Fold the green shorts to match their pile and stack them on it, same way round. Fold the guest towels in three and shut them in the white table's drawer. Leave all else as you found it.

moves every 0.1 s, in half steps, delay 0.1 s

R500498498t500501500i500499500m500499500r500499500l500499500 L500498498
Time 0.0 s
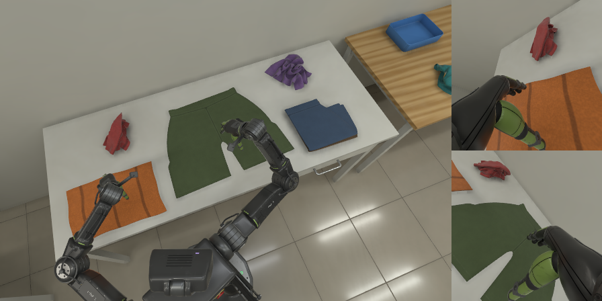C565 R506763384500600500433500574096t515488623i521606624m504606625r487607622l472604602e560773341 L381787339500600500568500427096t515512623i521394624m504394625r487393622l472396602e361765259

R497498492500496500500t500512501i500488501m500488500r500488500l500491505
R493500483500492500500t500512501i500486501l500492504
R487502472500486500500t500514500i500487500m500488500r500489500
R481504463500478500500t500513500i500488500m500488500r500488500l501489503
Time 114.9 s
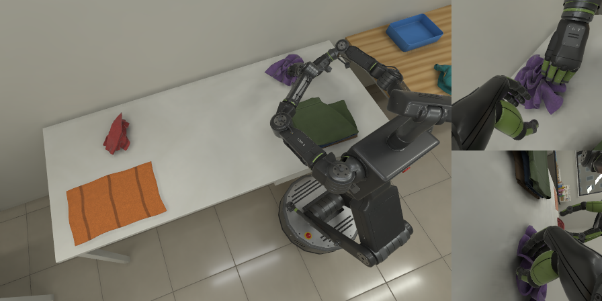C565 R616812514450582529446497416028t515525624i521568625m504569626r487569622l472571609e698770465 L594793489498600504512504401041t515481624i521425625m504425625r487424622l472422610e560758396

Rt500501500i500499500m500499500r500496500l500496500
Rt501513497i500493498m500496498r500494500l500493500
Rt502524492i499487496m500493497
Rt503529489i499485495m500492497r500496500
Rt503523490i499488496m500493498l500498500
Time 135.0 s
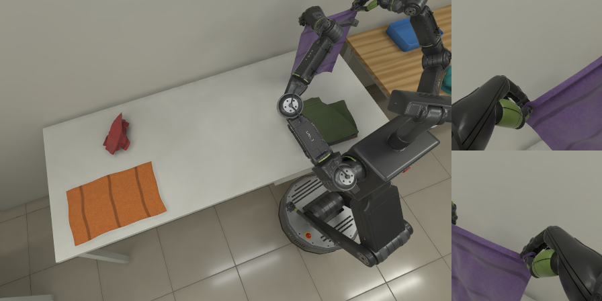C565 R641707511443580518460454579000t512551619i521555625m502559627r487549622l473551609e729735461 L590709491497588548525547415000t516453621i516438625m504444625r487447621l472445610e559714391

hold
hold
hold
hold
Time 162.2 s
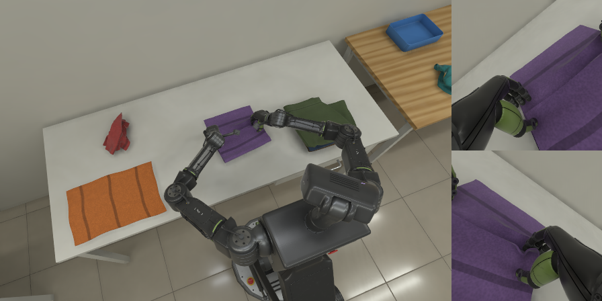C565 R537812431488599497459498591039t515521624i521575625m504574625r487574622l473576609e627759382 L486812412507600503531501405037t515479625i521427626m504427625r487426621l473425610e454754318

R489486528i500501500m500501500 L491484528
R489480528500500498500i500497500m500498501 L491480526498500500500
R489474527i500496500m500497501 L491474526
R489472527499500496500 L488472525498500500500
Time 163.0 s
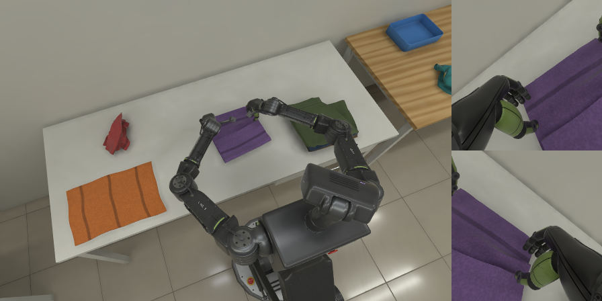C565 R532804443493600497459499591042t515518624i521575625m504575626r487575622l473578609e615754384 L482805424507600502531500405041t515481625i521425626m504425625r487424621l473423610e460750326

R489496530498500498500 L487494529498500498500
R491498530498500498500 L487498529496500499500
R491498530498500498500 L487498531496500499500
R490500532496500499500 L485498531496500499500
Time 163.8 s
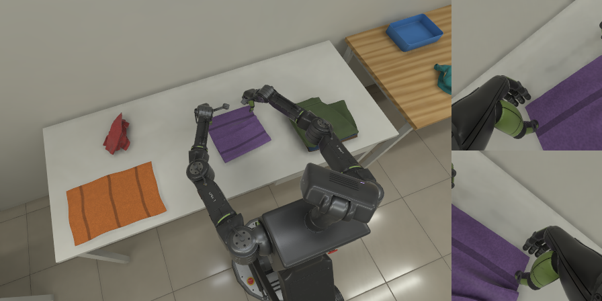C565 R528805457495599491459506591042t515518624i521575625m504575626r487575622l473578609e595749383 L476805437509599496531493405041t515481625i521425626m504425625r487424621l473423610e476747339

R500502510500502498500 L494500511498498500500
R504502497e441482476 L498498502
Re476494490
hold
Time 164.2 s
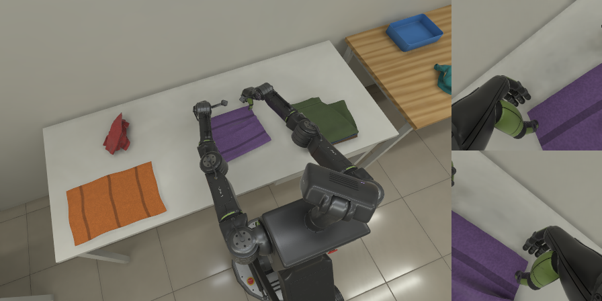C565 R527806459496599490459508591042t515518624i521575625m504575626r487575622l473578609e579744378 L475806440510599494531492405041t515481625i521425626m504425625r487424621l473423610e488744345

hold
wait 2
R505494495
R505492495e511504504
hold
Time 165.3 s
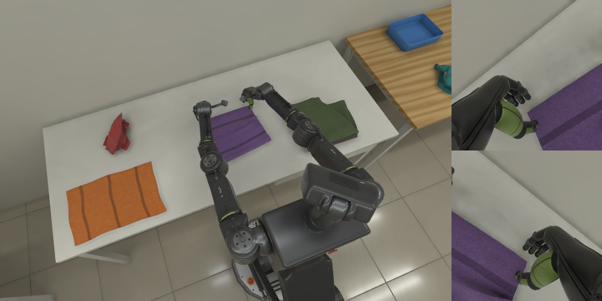C565 R527806460496599490460507591042t515518624i521575625m504575626r487575622l473578609e580744378 L475806441509599495531492405041t515481625i521425626m504425625r487424621l473423610e488744345

R505532493e500536500 L503532493e504534501
R503530493e498536500 L503530493e504534501
R503516493e500520500 L501514494e504520501
Le504506501
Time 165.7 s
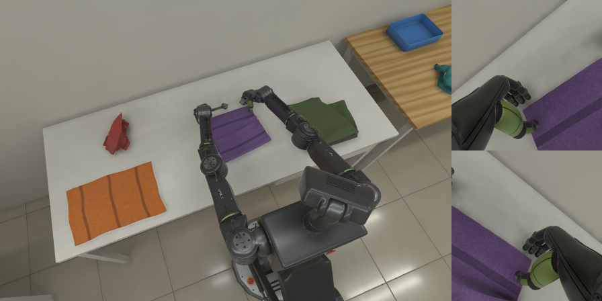C565 R527812460496599490460507591042t515518624i521575625m504575626r487575622l473578609e580750378 L475813440509599495531492405041t515481625i521425626m504425625r487424621l473423610e488750345

L503496493
hold
hold
hold
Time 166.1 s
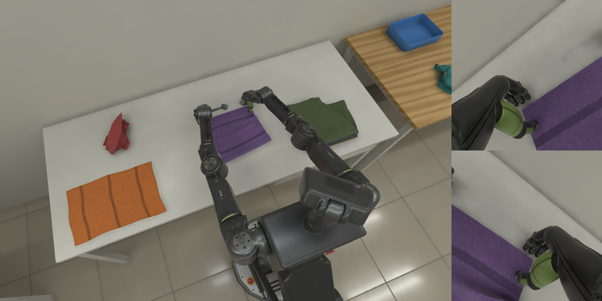C565 R527812460496599491460507591042t515518624i521575625m504575626r487575622l473578609e580751378 L474813440509599495531492405041t515481625i521425626m504425625r487424621l473423610e488751345

R505498493 L503498493
R505500493 L503500493
R505502493 L503502493
R502504491 L503504493
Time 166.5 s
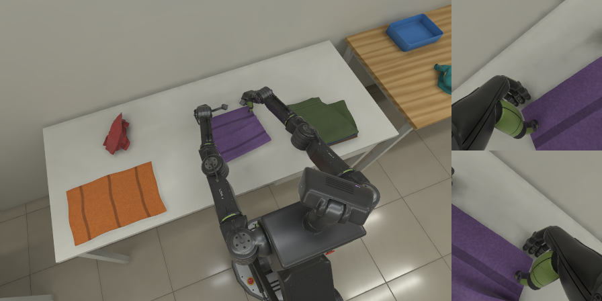C565 R527813460496599490460507591042t515518624i521575625m504575626r487575622l473578609e580751378 L475814440509599495531492405041t515481625i521425626m504425625r487424621l473423610e489751345

R502504491 L502504491
R504506489 L503502493
L501504494
L503504493
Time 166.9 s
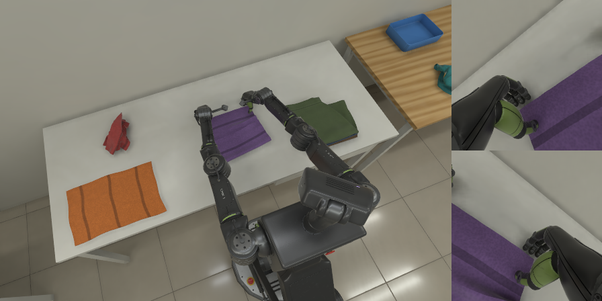C565 R527813459496600491459507591042t515518624i521575625m504575625r487575622l473578609e579751378 L475815440509599495531492405041t515481625i521425626m504425625r487424621l473423610e491751346

L503506493
R504506491
hold
hold
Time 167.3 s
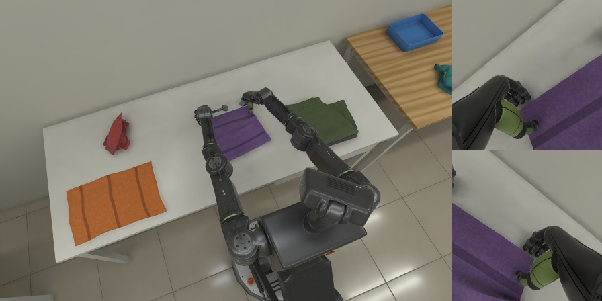C565 R527813459496600491459506591042t515518624i521575625m504575625r487575622l473578609e579751378 L475815440509599496531493405041t515481625i521425626m504426624r487424621l473423610e493751346

Rm500500501 Lm501498502
Lt500500499
hold
hold
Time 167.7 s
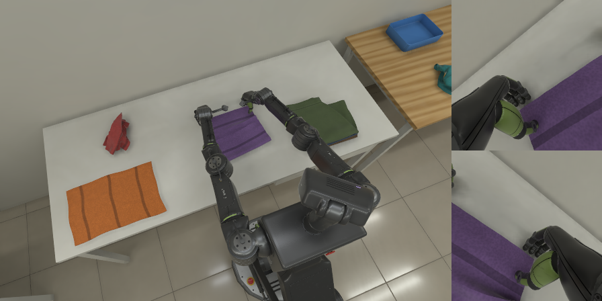C565 R527813459496600492459506591042t515518624i521575625m504575625r487575622l473578609e581752378 L474815440509600496531493405041t515481624i521425626m504426625r487424621l473423610e493751346

Lm500497502
hold
R505506493500500500500m500500502 Lm500496502
R504506491502500502500 L504506491502500500500
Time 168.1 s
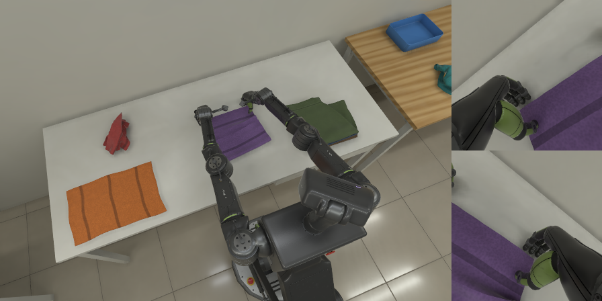C565 R527813459496600492459506591042t515518624i521575625m504575625r487575622l473578609e581752378 L474815440509600496531493405041t515482624i521425626m504426625r487424621l473423610e493751346

R506506491502500502500e546522516 Le454518480
R504508491
Lm500497501
R505506493 Lm499497501
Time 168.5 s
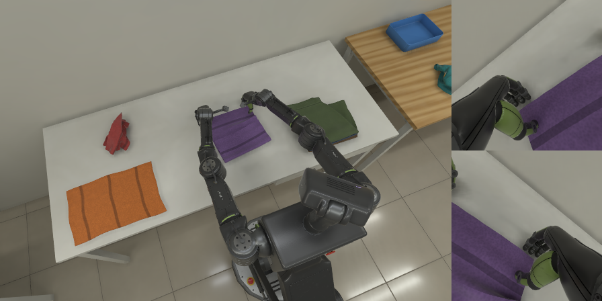C565 R527813459495600495459503591042t515518624i521575625m504575626r487575622l473578609e588755381 L475815441508600498531495405042t515481624i521425626m505424626r487424621l473423610e486753344

Rm501500500 L501506492m499498501
hold
Lm499499501
Rm500499500
Rt500501500i500499500r500499500l500498500 Li500502500m500500501r500501500l500499500
Rt500505500i500498500r500495500l500494500 L500506490t500496500i500503500m500502500r500506500l500505500
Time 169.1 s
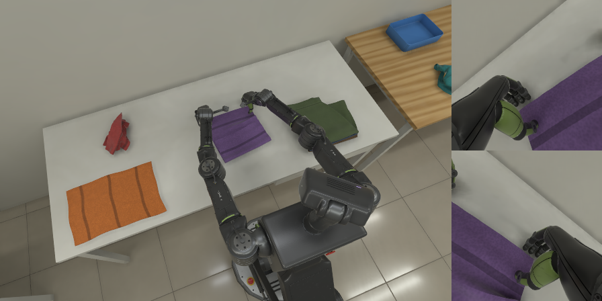C565 R528813459495600494459503591042t515518624i521575625m505576625r487575622l473578609e588755381 L475815441508600498531495405042t515481624i521425626m504423626r487424621l473423610e486753344

Rt501515497i500492499m500496499 Lt501484497i499509498m500505498
Rt503531491i499484496m500491498r500496500 L502506487t502474494i499514497m500509498r500505500l500505500
Rt504540483i499478493m500487497r500496500l500497500 L502504487t504464486i499520494m500512497r500503500l500504500
Ri500482494m500488497r500495500l500496500 L502502487t504470486i500518494m500512498r500504500l500505500
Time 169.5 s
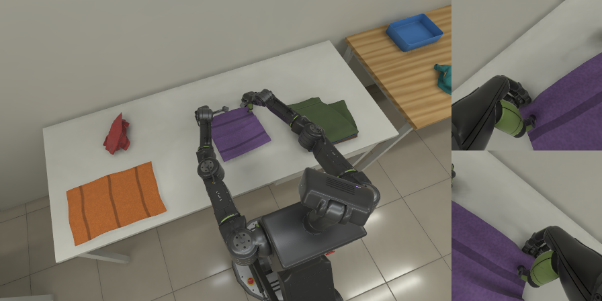C565 R527814459495600494459504591019t516535621i521566624m504571624r487570622l472572609e588755381 L475816440508600497531495405020t516467621i520435624m504428624r487430621l473428610e484754343

R505502493t501515493i500487497m500492499r500494500l500494500 L504500489t502482492i500513496m500509499r500506500l500506500
Rt501514494m500493499r500495500l500495500 L504502489i500514496m501507499r500506500l500506500
R505502493t500511495m500494499r500495500l500495500 Lt501487495i499513497r500506500l500505500
R505504493t501514494i500486496m500493499r500495500l500496500 L502502491i499514496m500504500r500505500l500505500
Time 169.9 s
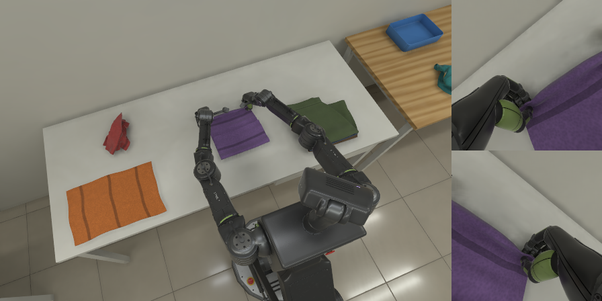C565 R527814459495600494459504591003t518545618i521562624m504564623r487564621l472566609e589755381 L475816439508600497532495405001t518455619i521438624m504439623r487437621l472435610e481754341

Rt500510496i500488496m500494499l500497500 L504504489t500492497i499512497m500503500
R505506495t501519491i499483494m500491498l500498500 L504506489t500487494i499515495m500505499r500503500l500503500
Rr500498500l500498500 L502506489t500488495i500514496m500504499
Rt502523487i499480492m501490497 L502506489t502477488i499520492m500507497r500502500l500502500
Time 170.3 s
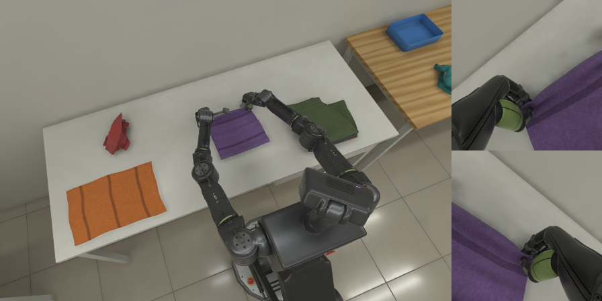C565 R527814459495600494459503591002t518545619i521562624m504562624r487560621l472562609e589756381 L476816438509600498532495405001t517456620i520439625m504441623r487442621l472440610e479755340

Rt502525486i499478491r500498500l500498500 L502506489t502475486i499522491m500508497
Rm501489496 L502506489t503474485i499523491r500502500l500502500
R505508493 L500506490t504473485m501508497
R505506493t503525485i502477491r500499500 L498508490t505473484i503524490
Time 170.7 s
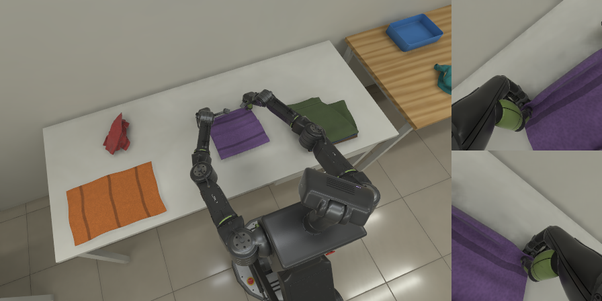C565 R528814459495600494459503591001t517546619i518563625m504561624r487557622l472559609e589756381 L477816437509600498531495405000t515455620i516439625m503443623r487444621l472442610e478755339

Rl500499500 L498508490t505472484i504525490m501509497r500502500l500501500
Ri501476491m501489496 L502506491t504472483l500502500
R503508495 Lt502472483m501509496r500502500
Rt502526485r500499500 Lt502471483i494525489m501509496l501502499
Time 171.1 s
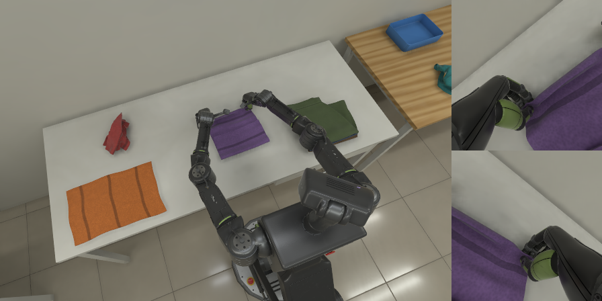C565 R527814458495600494459503591000t518546620i519563625m504560624r487556621l472558609e589756381 L476815437509600498532495405000t518455620i525440625m504443624r487446621l472444610e476755339

R508508497i504476491m501490496l500499500 Lr500501500
Rm501489496r500499500 L501508494m500510496r500501500l500501500
Rt503527484i503475490r500499500 Lt503471482i495526489
R505506495l501499500 Lr500501500
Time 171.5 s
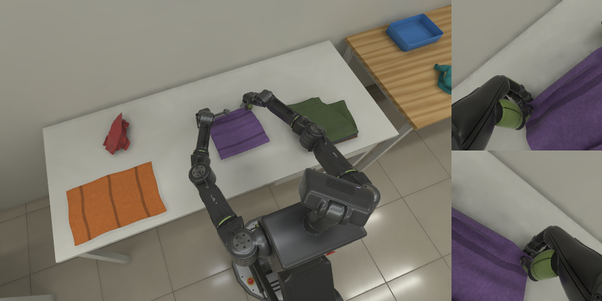C565 R528814459495600494459503591000t519546620i519562625m504559624r487556621l472557609e589756381 L476815436509600498532495405000t518454621i525440626m504444624r487447621l473446609e476755339

Rr500499500 Lt503470482i496527488l500501500
Rt498528484m500491496r500499500l500499500 L497508492r500501500
Rr500499500l500499500
Ri494474489r500499500 Lm501510496
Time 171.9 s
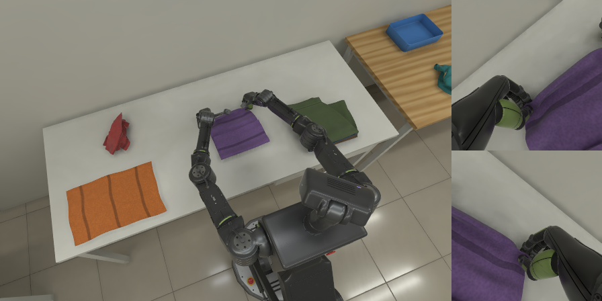C565 R528814459495600494460503591000t524546620i525562626m504555623r487554622l473556609e590756381 L477815437509600498531495405000t517454621i522439626m504445624r487449621l472447609e476755339

Rt498529483m501493497r500499500l500499500 L497508494i497528488l500501500
Rr500499500l500499500 Lt504469481r500501500
R499504494i494473489r500499500l500499500 L499504494
R499498494500500500500m500493496r500499500l500499500 L501498492i496528487m501511495
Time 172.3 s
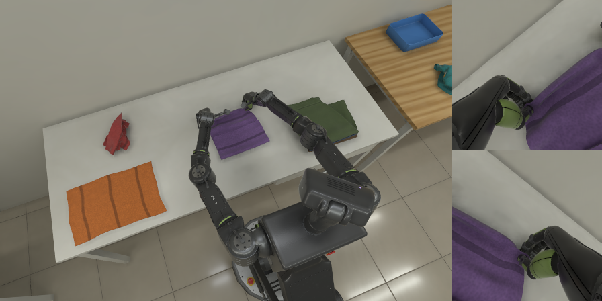C565 R528814459495600494460503591000t524546620i525562626m505553624r487553622l472555609e590756381 L477815436509600498531495405000t518455621i523440627m504445625r487449621l472448609e476755339

R501488492t498529482r500499500 L500488490500502502500r500501500l500501500
R502476491502500502500t499530482i496472488r500499500l500499500 L500476490502502502500
R504464491 L504464487505500503500
R506462489504498501500i497471488m501493497 L507462484507500503500
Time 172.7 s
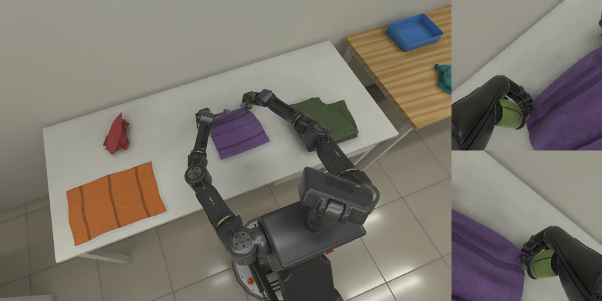C565 R527811458494600495460502592000t522547621i523563627m504553623r487552622l472554609e594756383 L476813435508600498531496405000t517455621i523440627m505445625r487450621l472449609e473755337

R506462487504498501500m501492496r500499500l500499500 L507464482507500503500
R505464483507500503500i498470487 L507466480507500503500
R509466480507500505500t500530481 L508466478507500503500
R512468475507500505500 L510468476509500502500
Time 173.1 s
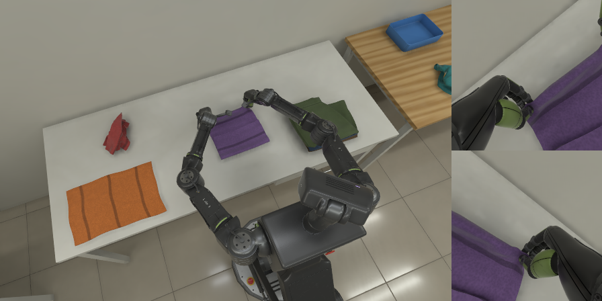C565 R528803455493600500459497591000t521547621i521563627m504553623r487551622l472553609e601755385 L478805432505600504531502405000t517455621i523440627m505445625r487451621l472449609e466753332

R513470471507500503500 L511470473509500502500
R512474467509500502500 L513474469509500502500
R512478467509500502500 L513476469509500502500
R512482467509500502500 L512480467509500502500t504468481
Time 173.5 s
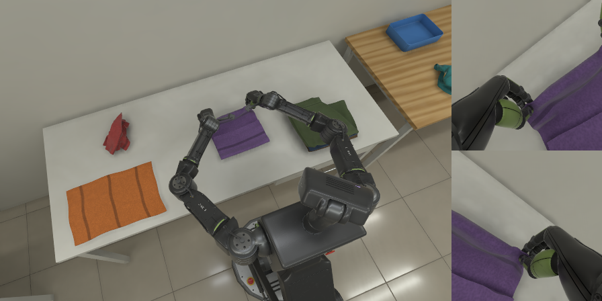C565 R531798450490599506460490591000t521548621i521564627m504553624r487551622l472553609e612755386 L480799427503599511531509405000t517455621i523440627m505445625r487451621l472449609e459752327

R512482467509500504500e537500501 L512484467509502504500e477496476
R514484465509500504500 L514486465509502504500e477496476
R515484463509500504500 L516486465509500504500i497529487
R515488463509500504500 L515488463509500502500t504468480m500512494
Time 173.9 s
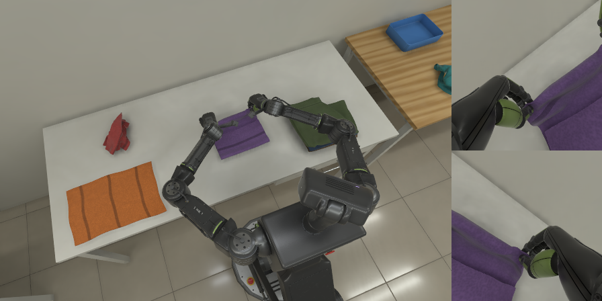C565 R533794443487598514460482590000t521548621i521564627m504553624r487551622l472553609e621756386 L482796420500598518530517406000t517454622i522440627m505445625r487451621l472449609e453751321

R515492463509500504500 L515492463511500502500t504468480
R513496463509498504500 L513496463511500504500i498530486r500501500
R514502465511500504500 L514502465511500504500
R516506465511500504500 L514506465511500504500
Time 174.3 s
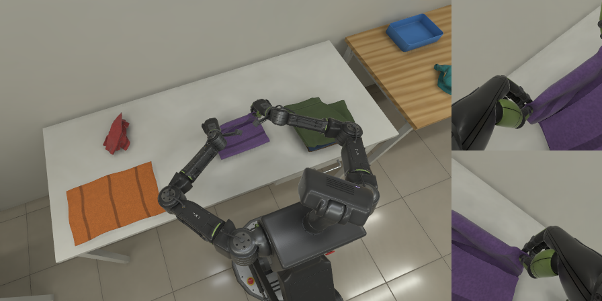C565 R536793436484596521461474588000t521548621i521564627m504553624r487551622l472553609e628758384 L485795413497597526530525408000t516454622i521439627m503445625r487451621l472449609e449753315

R513512463511500504500 L516512465511500504500
R514516465511500504500e523514490 L516516465511500504500
R514518465511500504500 L514518467511500504500
R512518467511500504500 L511518470511500504500
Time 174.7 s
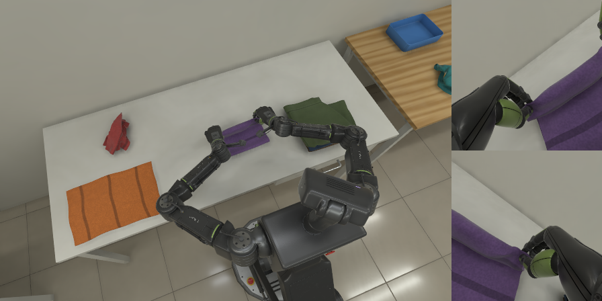C565 R539796429481594530462465586000t521548621i521564627m504553624r487551622l472553609e634762382 L488798406495594534529534410000t516454621i521439627m503445625r487451621l472449609e447757310

R511522470511500504500i499469487 L511522470511500506500e497518482
R511524473511500504500m501491496 L511526472511500506500
R511528473511500504500 L512528475511500504500
R510530476511500504500i499468487r500499500l500499500 L510530476511500504500
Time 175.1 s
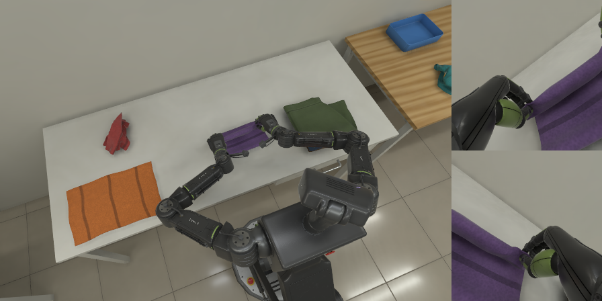C565 R541801424478590537463457582000t521549620i520564627m503553624r487551622l472553609e638767379 L490803401491591542527542414000t516454621i521439627m503445625r487451621l472449609e446761305

R508530478511500504500 L508528478513500504500
R509528480511500504500 L507526480511500504500
R507522484509500502500i497468486m501491495 L505522485509500504500
R504516489507500503500 L504516489507500503500
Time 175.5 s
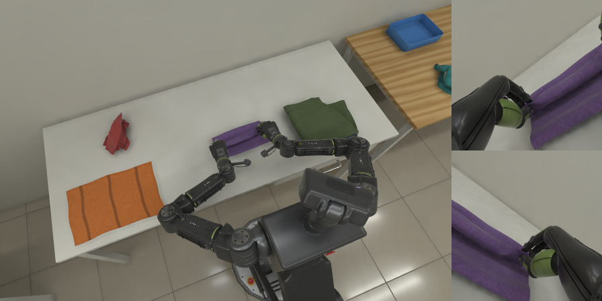C565 R542807420475586544464449578000t522548620i522564628m504553624r487550622l472552609e640773375 L491809397488587549526550417000t517454621i521439627m503445625r487451621l472449609e447767301

R503508493 L503510493
R501504496t499530482
L502500498
hold
Ri496467486r500499500
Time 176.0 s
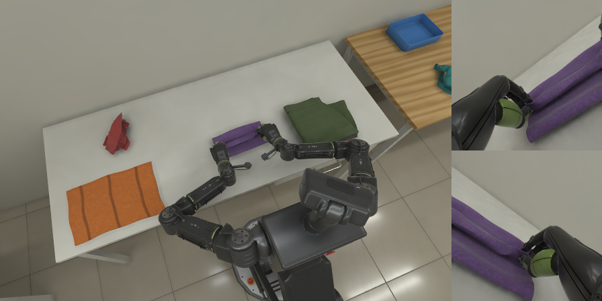C565 R543809419475585546465447577000t523549621i523565628m504551623r487550622l472552609e641776373 L492811396488585550526552418000t517454621i521439627m503445625r487451621l472449609e447770300

Rt498529481
Rl500499500
R498500500m501492496
hold
R500500500
hold
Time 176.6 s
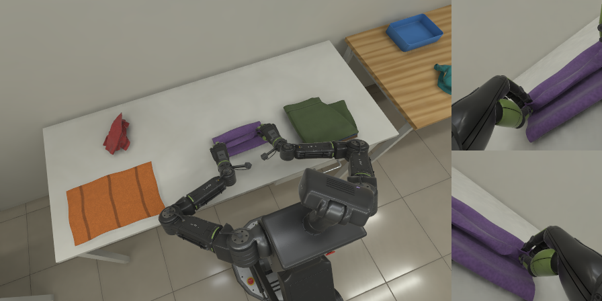C565 R542810419475585546465447577000t523549621i523565628m504551624r487549622l472551609e641776373 L492811396488586550526552418000t517454621i521439627m503445625r487451621l472449609e447770300

hold
R502496500498500498500m501493496 L500498500498500500500t504469481i498530487
R502494500495500497500t497518489i497475490m501498498r500505501l500505501 L500496500496500499500t502479489i498522491m501506497r500495501l500496500
R500494500491500496500t494496500i498490496m500509501r500511500l499511501e496484511 L500496500491500496500t500502499i499506496m501496499r500489501l500492500
R500494500487500496500t493479503i499501497m500515501r500514500l500516500 L500496498487500494500t499518502i501494498m501489500r500485501l500484500
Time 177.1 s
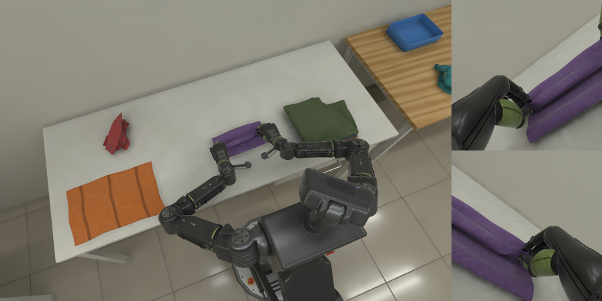C565 R542809419476586544464450579000t522549621i521565628m504552623r487552622l472554609e641775374 L492811396489587548526550417000t516454621i519439627m503444625r487448622l472446609e447769300

R500492500485500495500t493477504i500503498m500515502r500509499 L500494500485500495500t499521503i502494498m501489500r501490499l500488500
R502492498484500493500t494478503m500512502r500509500l501508500 L500492500485500495500t499519503i501492500m500492501r500491499l500492500
R502492498482500493500t498492501m500504501 L502494498485500495500t500507501i500497500m500497500l501496500
R502494498482500493500t500499500m501500500 L502494498484500493500t500501500e496478513
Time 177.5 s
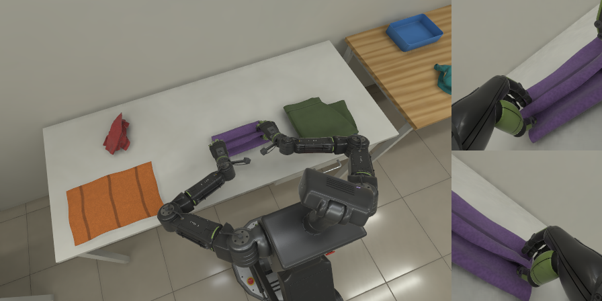C565 R543809419480592534462461584029t514524625i521567625m504569626r487566621l472569609e640771376 L492810396492592538528539412028t515475624i521432625m504432625r488434621l472432609e447766302

R501492496485500495500t501503500m500498500 L502494498484500493500t500498500i500501500
R501494496484500493500 L502492498482500493500l500499500
R501494496482500493500 L501494496483500495500
R501494494482500493500 L501494496485500495500
